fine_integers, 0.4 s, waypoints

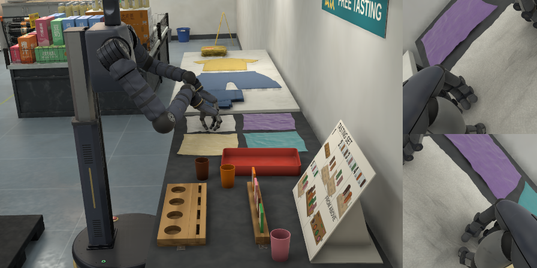R 454 57 13, 0 0 -100, 98 21 0, 15, tips 16 31 122, 20 52 123, 4 70 124, -12 62 122, -28 64 109. L 465 236 15, 2 0 -100, -95 31 -2, 30, tips 15 -16 124, 21 -63 126, 4 -58 125, -12 -55 122, -27 -54 109. Base. Camera 345 -2119 785, 3 94 -35, 100 -5 -4
45428,5686,1322,19738,24440,72,1527,1554,3090,12205,2029,5210,12268,427,7025,12386,-1236,6182,12186,-2769,6354,10897,46464,23631,1508,-18348,25314,-210,2983,1494,-1566,12416,2100,-6259,12561,442,-5839,12512,-1233,-5458,12192,-2742,-5401,10904,0,0,0

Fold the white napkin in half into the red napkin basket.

45558,5622,805,19721,24483,-15,0,1754,5268,11480,2019,4051,11878,427,6101,12241,-1234,5649,12184,-2774,5841,10897,46399,23692,1051,-18383,25349,-100,2636,1565,-1603,12427,2086,-6290,12520,441,-5045,12528,-1236,-4680,12200,-2742,-4901,10904,2,0,3
